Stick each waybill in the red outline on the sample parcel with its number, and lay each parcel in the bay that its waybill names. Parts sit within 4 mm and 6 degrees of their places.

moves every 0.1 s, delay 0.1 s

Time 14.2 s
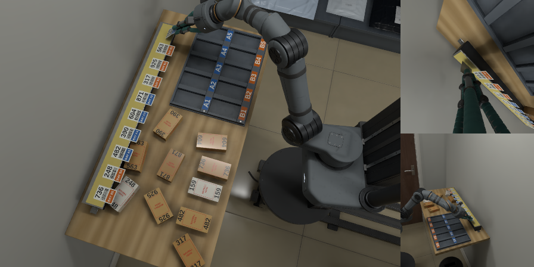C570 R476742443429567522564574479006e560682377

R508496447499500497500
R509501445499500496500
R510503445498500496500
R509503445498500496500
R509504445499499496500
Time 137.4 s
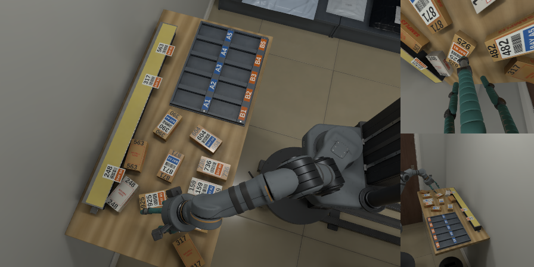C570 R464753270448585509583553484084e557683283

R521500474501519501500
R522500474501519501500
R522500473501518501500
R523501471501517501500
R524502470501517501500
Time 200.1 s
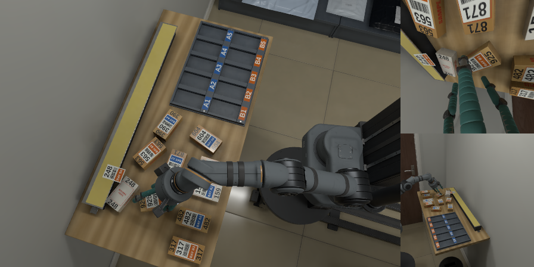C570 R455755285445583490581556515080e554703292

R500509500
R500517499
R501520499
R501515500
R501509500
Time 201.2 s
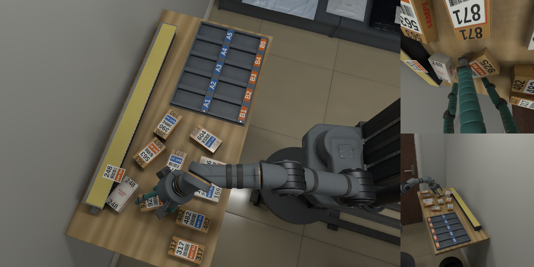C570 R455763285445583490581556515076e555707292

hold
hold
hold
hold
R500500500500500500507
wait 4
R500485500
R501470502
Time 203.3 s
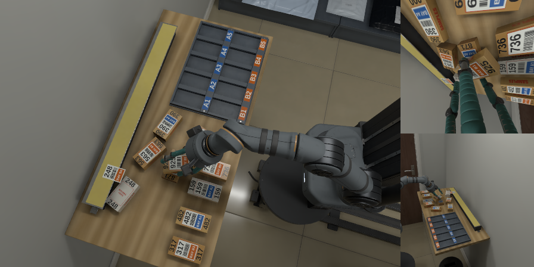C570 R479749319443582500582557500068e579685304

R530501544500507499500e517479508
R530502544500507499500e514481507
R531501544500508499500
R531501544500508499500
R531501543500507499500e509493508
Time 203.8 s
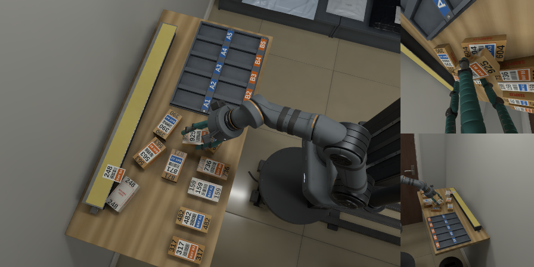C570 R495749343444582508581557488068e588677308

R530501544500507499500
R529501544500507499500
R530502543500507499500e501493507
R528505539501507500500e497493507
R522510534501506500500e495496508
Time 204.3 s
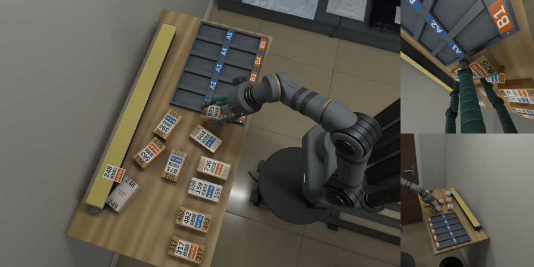C570 R512750366445582515579557478068e590674312

R515516522500504499500e494499509
R508518511e495501508
R503513503
hold
hold
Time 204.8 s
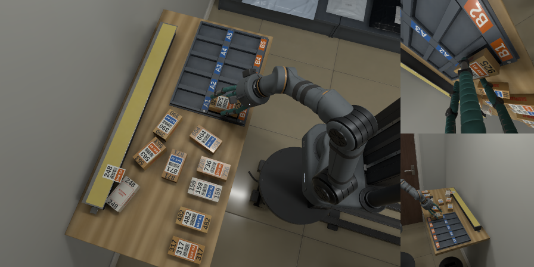C570 R518757374446583517579556474068e588674316

hold
hold
R500505500
R500510499
R500511499500501500500
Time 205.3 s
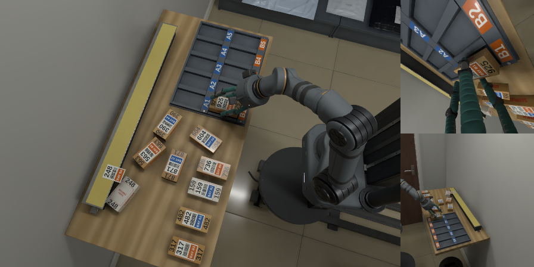C570 R518759374447583517579556474068e588674316

R500509499e496499501
R501508500
R500506500
hold
hold
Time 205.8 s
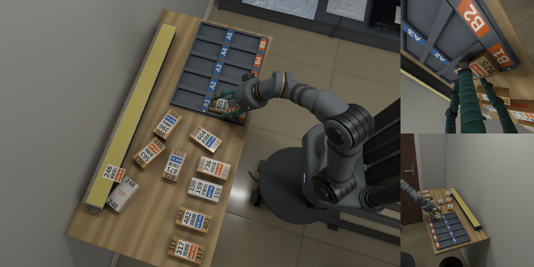C570 R518762374447583518578556474068e587674317

R500502500500500500512
hold
hold
hold
hold
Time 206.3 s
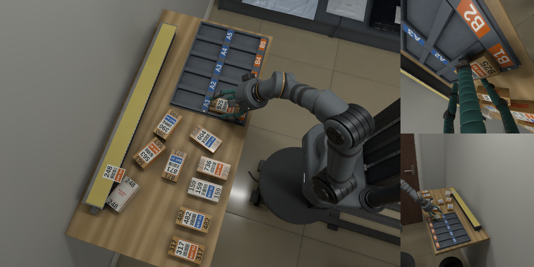C570 R517762374446582518578557474079e587674317

hold
R501488500
R499476498500499500500
R490474493500495500500
R480482487500491500500
R470491480500487500500
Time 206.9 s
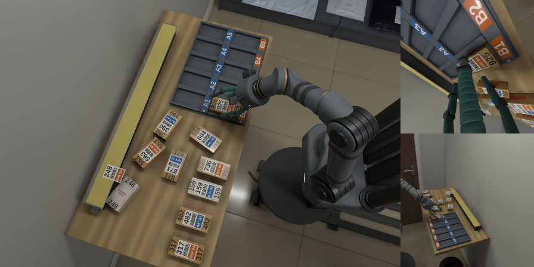C570 R516755372446582517579557476080e587673315

R463497474500484500500
R460499471500482500500
R460500472500482500500
R460500472499482501500
R460500471499482501500
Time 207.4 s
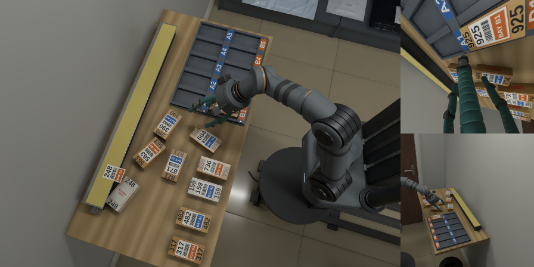C570 R495752358445583499583555502080e575676319

R460499472500482501500
R460499472500482501500
R460500472500482501500
R460500472499482501500
R461499472499482501500
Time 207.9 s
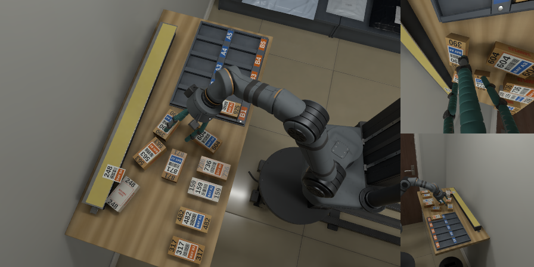C570 R474752343448583480578555530080e558683325

R461499472499482501500
R460500472500483501500
R461501473500485501500
R468504477499487502500
R477506484499488502500
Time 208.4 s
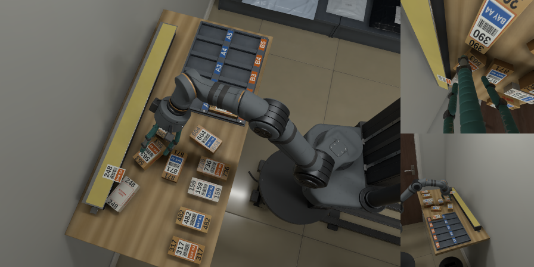C570 R453752328458584465565555552080e537693330

R488504492
R495501498499498501500
hold
hold
hold
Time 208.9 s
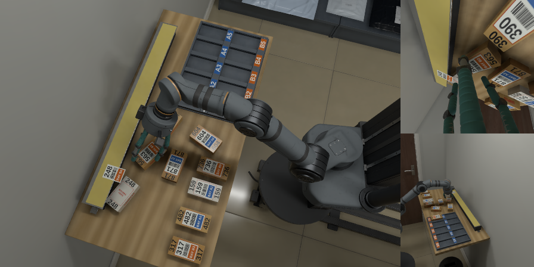C570 R449754325460583461560556557080e533695332

hold
hold
R500508500
R500515501e500507498
R500518501e500508498
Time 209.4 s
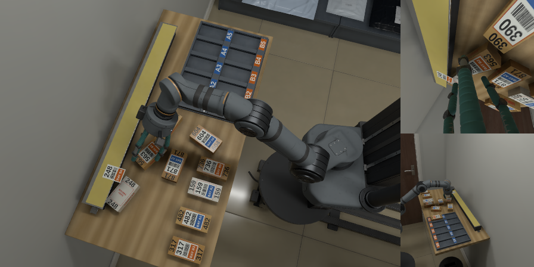C570 R449757325460583461560556557080e533697332

R500514500e500506498
R501509500
hold
hold
hold
hold
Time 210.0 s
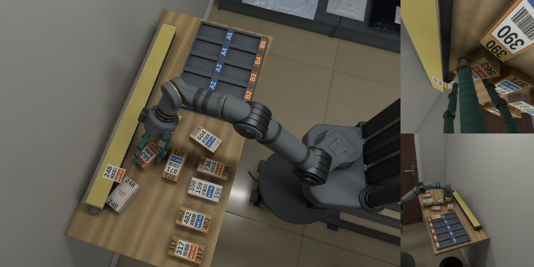C570 R449761325459583461560556557080e533698332

R500500500500500500485
hold
hold
hold
hold
hold
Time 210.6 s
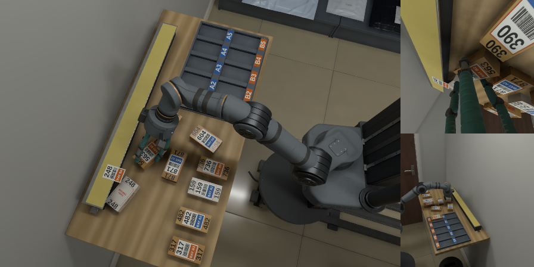C570 R449761325459583461560556557068e533698332

hold
R500500500500500500507
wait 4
R500483500
R500465500
R500451500
R500447501
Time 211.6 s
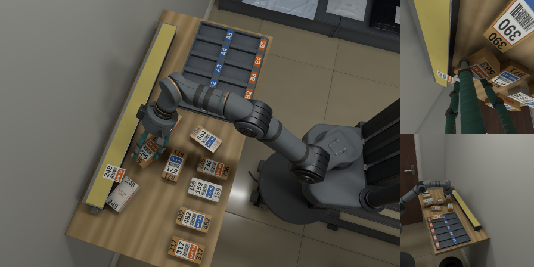C570 R449749325459583461560556557068e533694333

R504447504500502500500
R510453510500504500500
R521474519499508500500
R530497528499512500500
R538509533500515500500
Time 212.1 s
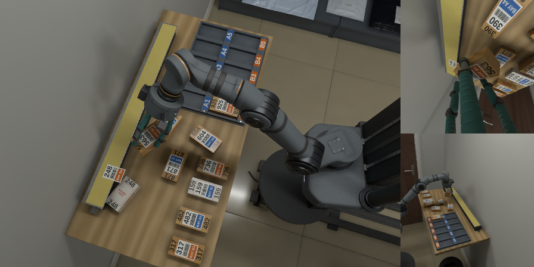C570 R457731333455582466566557549068e542686335

R541511535501517500500
R542512538501517499500e540487487
R542513538500517498500
R541513538500517498500
R541512539501517499500
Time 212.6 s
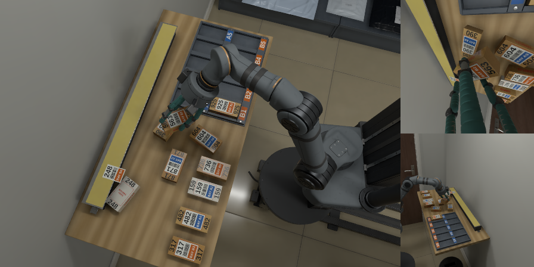C570 R479737353446582481578557526068e563678328

R541512539501517499500
R542512538500517498500
R541512538500517498500
R541512538500517499500
R541512538500517499500
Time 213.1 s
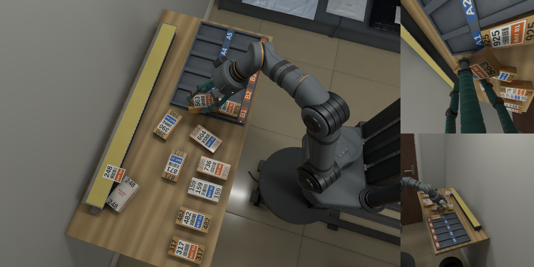C570 R501744373443582499582557500068e576674325

R542512538500517499500
R541513538500517499500
R539514536500516499500
R530517528501512499500
R519520517501507499500
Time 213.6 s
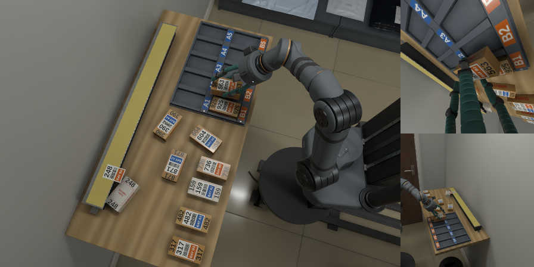C570 R521751392445582515579557477068e582673327

R509515507500504499500
hold
R500501500
hold
hold
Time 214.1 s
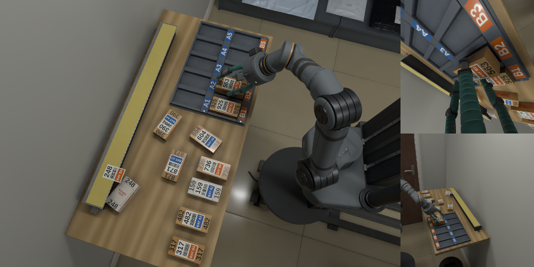C570 R524755393447583517579556474068e582674329

hold
R500504500
R499509501
R499511501
R500510500
R501507500
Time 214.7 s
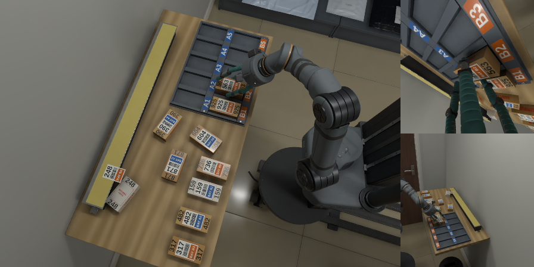C570 R523759394446583517579556474068e581675330

R500504500
R500502500
Re502504500
hold
hold
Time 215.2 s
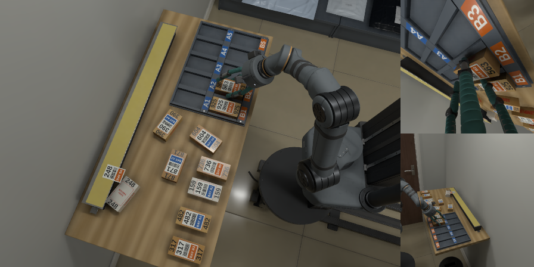C570 R524760394446583517579556474068e582676330

R500502500500500500512
hold
hold
hold
hold
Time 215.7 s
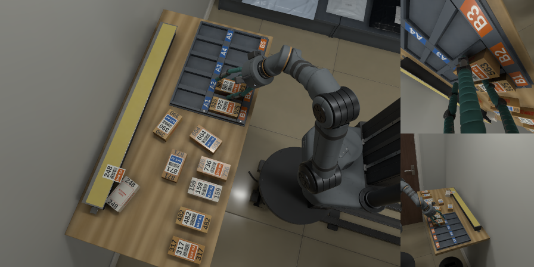C570 R524761394446583517579556474080e582676330

hold
R500487500
R499476498500499500500
R493476490500495500500
R487485481500490500500
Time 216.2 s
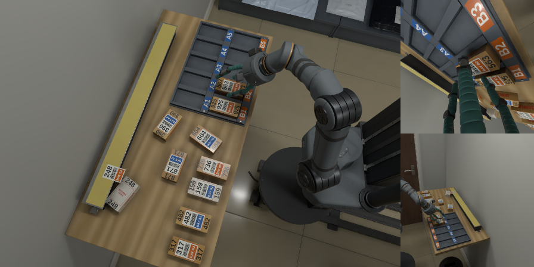C570 R523753392446583515579556476080e582674328

R482493474500485500500
R480498469500483500500
R479501467500482500500
R479501467500482500500
R479501467500482500500
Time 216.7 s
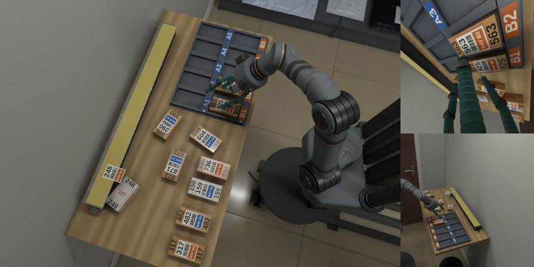C570 R512752376444583499583556502080e580675326

R479501467499482500500
R479501467499482500500
R479501468500482500500
R479501468500482501500
R480501467499482501500
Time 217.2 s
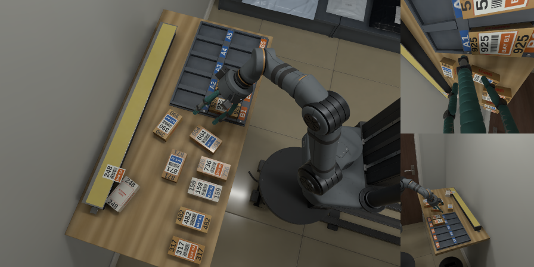C570 R501752359448583481578556529080e574676327

R480501468499482500500
R479501468500482500500
R480501467500482501500
R480500468500483501500
R480501469500483500500
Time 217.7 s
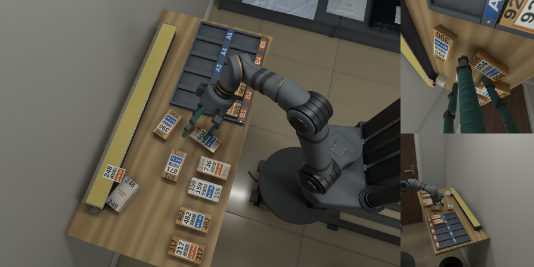C570 R490753341457583465564556553080e564679328

R480501468499482500500
R480501468499482501500e477512501
R480501467500483501500e475513499
R478501465500483501500e473513498
R477503465500484501500e471513498
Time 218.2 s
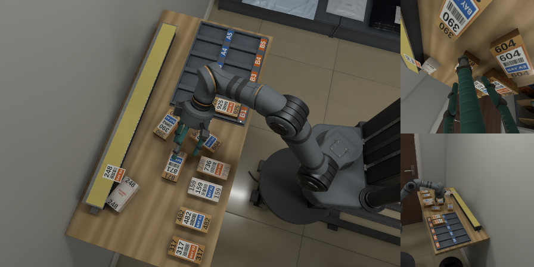C570 R479753323471583453543556571080e550686329

R481505471499485500500e474514499
R487507478499486500500
R493505489499491501500
hold
R500499500
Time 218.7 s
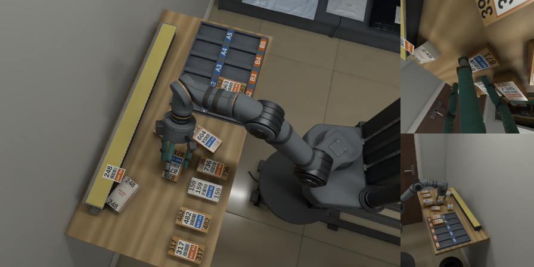C570 R472756314481583447528556578080e540691329

hold
hold
hold
hold
R500507500
R500515499
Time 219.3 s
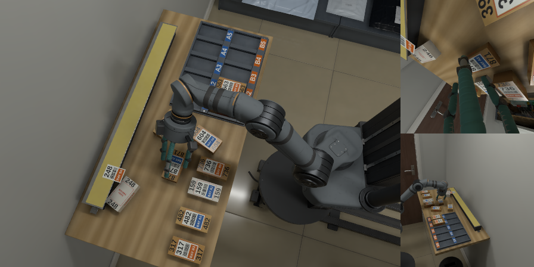C570 R472756314481583447528556577080e540691329

R500518499
R500515500
R500509500
hold
R500500500
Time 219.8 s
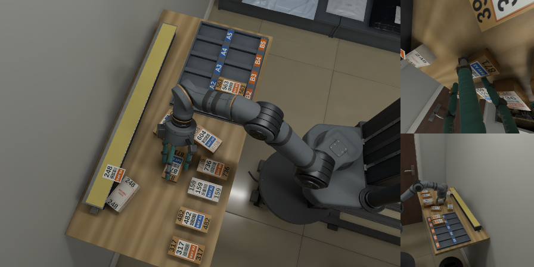C570 R472763313481582447529557577080e540693329

hold
R500500500501500500485
hold
R500500500500500500500
R500500500
hold
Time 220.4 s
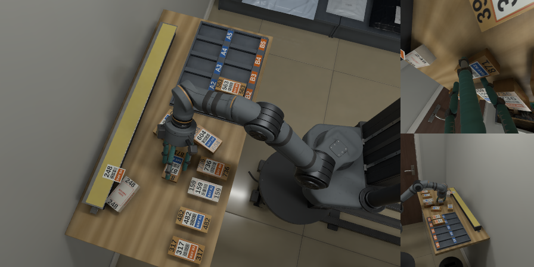C570 R472763313481583447529556578068e540693328

hold
hold
hold
R500484500
R501469503500501500500
R503468514500507500500
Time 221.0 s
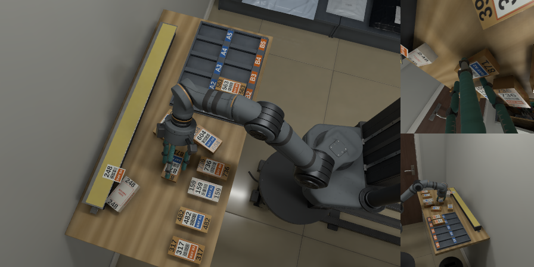C570 R472756314480583448529556578067e541691329

R504477525500513500500
R505488533499516500500
R506496537499518500500
R507500539500519500500
R507499538500518500500
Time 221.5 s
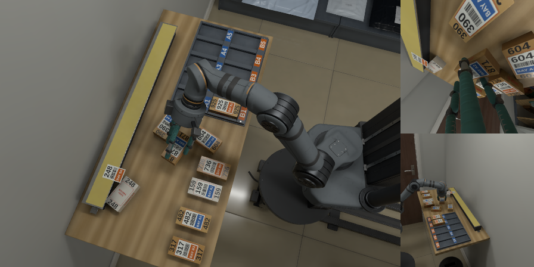C570 R475750331465583455550557565067e550685332

R506499538500518500500
R506500540500519499500e515498504
R507500539500519499500e513500504
R507499538501519500500
R507500539501519500500
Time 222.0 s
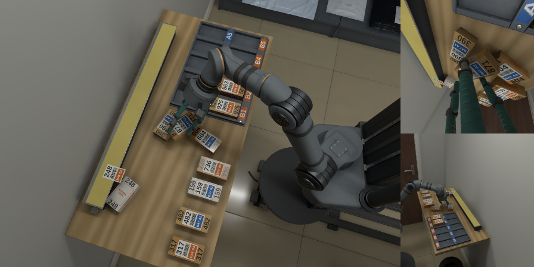C570 R479750352452582469570557544067e558684335

R507500539500518500500
R507500539500518500500
R507499539501519500500
R507499539501519500500
R507500539500519500500
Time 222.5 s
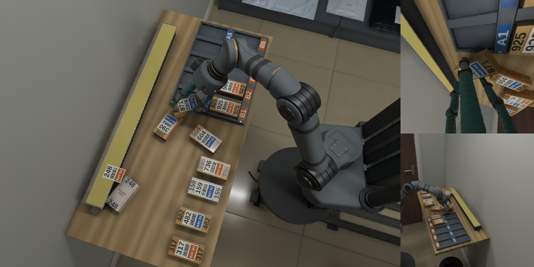C570 R483750373445582488581557518067e562683337

R507500540500519500500
R507499540501519500500
R507499539501519500500
R508500538500519500500
R508504537500518500500
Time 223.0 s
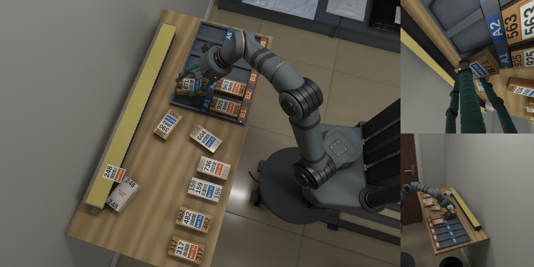C570 R487750394444583507582556488067e563683341

R506508533501517500500
R504514523501511500500
R503518512500505500500e500509504
R502513504500502500500
R500505501
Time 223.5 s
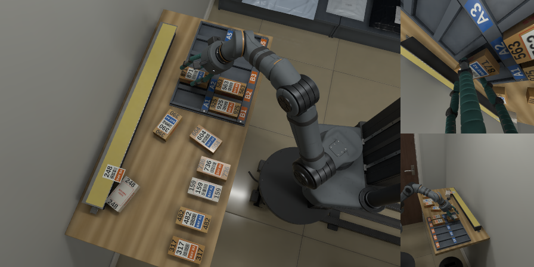C570 R489757404446583517578556474067e562686344

hold
R500500500
hold
hold
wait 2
R500505499
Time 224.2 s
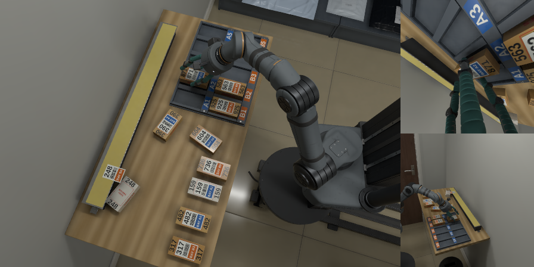C570 R489757404446583517578556474067e562686344

R500509499500499500500
R500511499
R499509499
R500507500
R500505500
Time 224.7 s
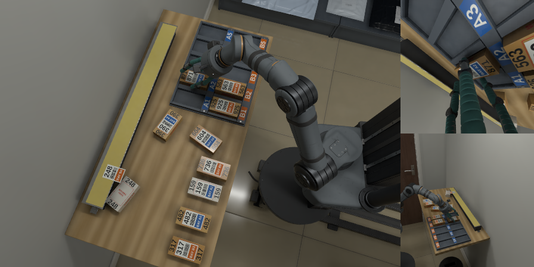C570 R489761404446583517579556475067e562687345

hold
hold
R500501500500500500512
hold
hold
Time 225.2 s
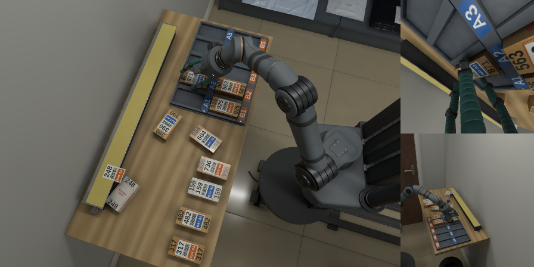C570 R489762404446582517579557475074e562687345

hold
hold
hold
R500483500
R501468500
R501473500
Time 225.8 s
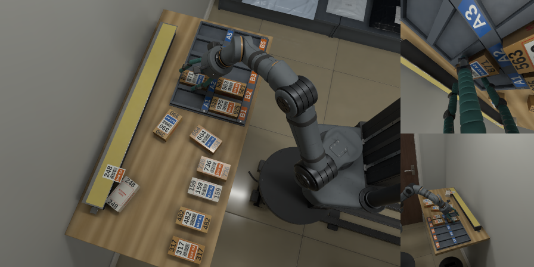C570 R489757404446582517579557475079e563685344

R500491500
hold
hold
R496490491500499501460
R491482480500498501460
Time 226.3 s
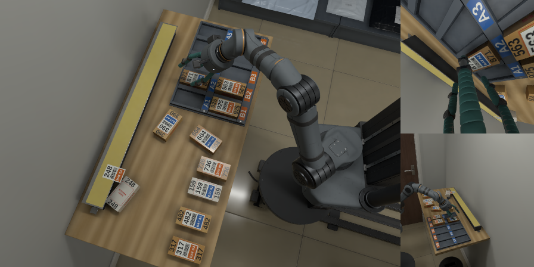C570 R489753404446583517579556475079e563684343

R484486465500496501460
R479496455500494501460
R476502450500494501460
R476503450500494501460
R476502450501494501465
